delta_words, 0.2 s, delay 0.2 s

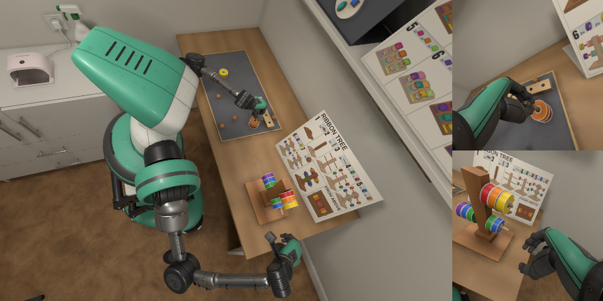R 296 817 37, -10 95 29, 95 1 31, 30, tips 15 24 125, 24 69 126, 6 69 125, -10 40 66, -21 39 59. L 273 891 629, 8 100 3, -82 9 -56, 0, tips 16 -40 123, 24 -54 125, 5 -55 125, -10 -43 56, -22 -42 51. Base. Camera 1783, 12 90 43, 99 -13 0

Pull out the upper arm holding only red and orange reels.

R right 0 open 1t500500500r500500500l500500500 L right 2 up 22 near 2 tipaway 1 tipleft 1t501484493i498509497m500508496r500500500l500500500 B500500500
